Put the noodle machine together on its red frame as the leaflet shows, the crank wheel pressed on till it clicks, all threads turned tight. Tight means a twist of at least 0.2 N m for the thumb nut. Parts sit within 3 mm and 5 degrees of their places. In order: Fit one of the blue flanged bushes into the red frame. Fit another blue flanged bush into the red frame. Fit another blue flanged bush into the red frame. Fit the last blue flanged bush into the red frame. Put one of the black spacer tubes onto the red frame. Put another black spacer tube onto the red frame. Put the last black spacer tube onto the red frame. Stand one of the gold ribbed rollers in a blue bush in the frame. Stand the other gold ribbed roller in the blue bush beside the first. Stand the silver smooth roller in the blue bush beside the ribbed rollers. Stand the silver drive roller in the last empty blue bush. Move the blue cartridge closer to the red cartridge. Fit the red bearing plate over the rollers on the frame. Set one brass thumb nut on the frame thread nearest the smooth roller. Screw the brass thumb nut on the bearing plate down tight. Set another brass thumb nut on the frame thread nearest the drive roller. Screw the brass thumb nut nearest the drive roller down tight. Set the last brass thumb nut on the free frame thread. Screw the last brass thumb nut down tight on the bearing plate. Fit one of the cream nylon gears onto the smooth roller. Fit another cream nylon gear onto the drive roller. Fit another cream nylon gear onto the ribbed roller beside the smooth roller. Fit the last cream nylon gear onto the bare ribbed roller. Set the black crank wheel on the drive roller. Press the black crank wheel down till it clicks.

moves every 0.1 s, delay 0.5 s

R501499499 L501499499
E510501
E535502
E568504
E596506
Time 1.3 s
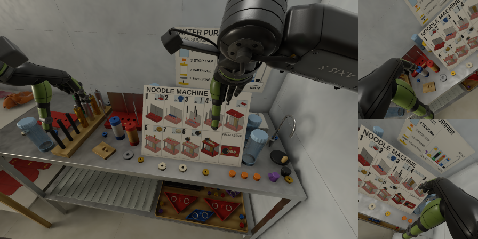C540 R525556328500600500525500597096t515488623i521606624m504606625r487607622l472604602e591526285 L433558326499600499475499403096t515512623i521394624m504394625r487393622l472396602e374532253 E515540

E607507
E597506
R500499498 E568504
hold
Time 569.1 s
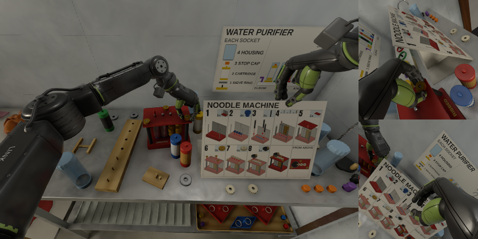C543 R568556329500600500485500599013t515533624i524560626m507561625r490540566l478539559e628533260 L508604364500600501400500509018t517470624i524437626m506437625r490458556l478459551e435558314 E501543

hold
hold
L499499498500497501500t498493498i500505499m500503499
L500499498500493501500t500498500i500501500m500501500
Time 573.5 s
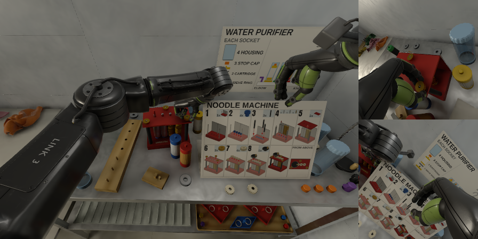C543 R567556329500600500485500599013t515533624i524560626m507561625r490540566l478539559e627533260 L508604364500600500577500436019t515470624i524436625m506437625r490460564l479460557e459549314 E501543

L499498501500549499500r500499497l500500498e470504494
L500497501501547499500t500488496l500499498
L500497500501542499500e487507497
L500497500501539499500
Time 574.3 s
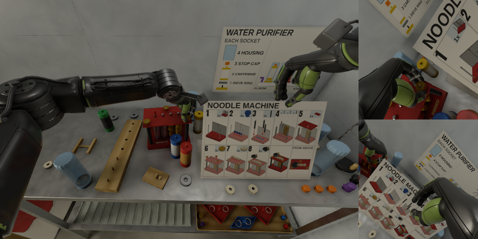C543 R568556329500600500485500599013t515533624i524560626m507561625r490540566l478539559e628533260 L508605364499600500443499418018t516470624i523436625m506438625r490459557l479459552e425549312 E501543

L499498499501544500500t498488497r500499500
L500498499500539499500
L499498498500530500500
L499499498500525500500
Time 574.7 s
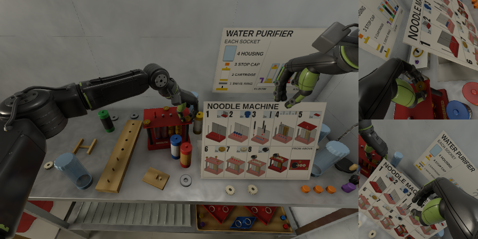C543 R568557329500600500485500599013t515533624i524560626m507561625r490540566l478539559e628533260 L508605364500600500407500462018t516470624i523436625m506438625r490458556l478458551e425556312 E501543

L499499498500524501500
L499499498500519501500t497489497i499507498
hold
L499499497
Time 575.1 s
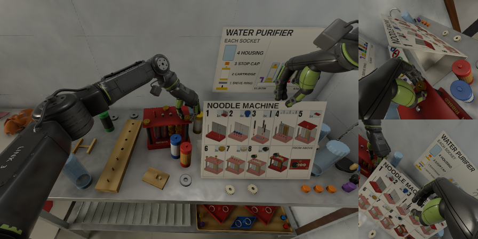C543 R568556329500600500485500599013t515533624i524560626m507561625r490540566l478539559e628533260 L508605364500600500402500521018t517470624i524436626m506438625r490457556l478458551e439559314 E501543

hold
hold
hold
L499499498500497501500t499495498i500503499m500502499
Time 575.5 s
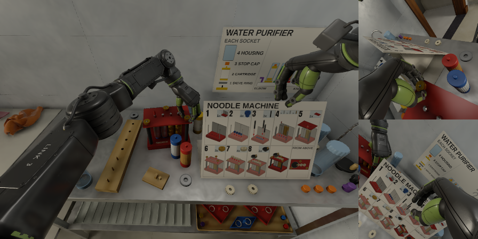C543 R568556329500600500485500599013t515533624i524560626m507561625r490540566l478539559e628533260 L508605365501600500414500552017t516469624i524435626m506437625r490457556l478458551e457557314 E501543

L499499498500493501500t500499500i500499500m500501500
L499499499499484500500t500502500i500498500m500498500e468502501
L499499499499475500500t500504500i499496500m500496500
L498498498499470500500
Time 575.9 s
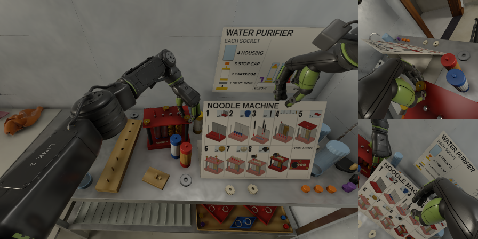C543 R568556329500600500485500599013t515533624i524560626m507561625r490540566l478539559e628533260 L508605365501600501415500553017t515469624i524436625m506437625r490457556l478458551e458557314 E501543

L498498497500465500500i500498500m500497500r500500501l500500501
L499498498500460500500r500501502l500502504
Re500500501 L500498498500458499500t500501500r500502506l500501503e467484494
L501498498500460499500m501499500r500501504l501502505
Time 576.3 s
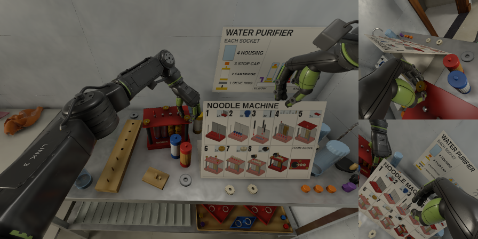C543 R568556329500600500485500599013t515533624i524560626m507561625r490540566l478539559e628533260 L508604365500600501410500543020t516471624i524434626m506437625r490457556l478458551e450557315 E501543

L500498499500462499500l500500503
L500499499499463499500r500500502l500500503
L500499499499463499500l500500502
L500499498500463500500r500500502e505498501
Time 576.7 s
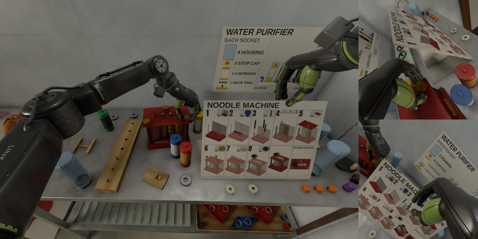C543 R568556329500600500485500599013t515533624i524560626m507561625r490540566l478539559e628533260 L508604364499600500400499493027t515474624i524431626m506433625r490458557l478459552e431557313 E501543

L499499498500459500500r500500502e511511504
L499499499499452499500r500500502l501500501
L499498500500448499500
L500498499500448500500r500501501
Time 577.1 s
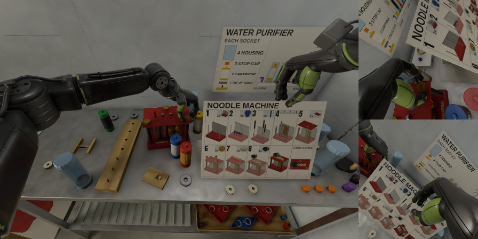C543 R568556329500600500485500599013t515533624i524560626m507561625r490540566l478539559e628533260 L508604364500600500420500440028t515474624i524431626m507432625r490459562l478460557e424547311 E501543

L500499499499448501500r500501501l500501501
L499499498499448500500e550500502
L499500498499447500500
L499499498499447501500
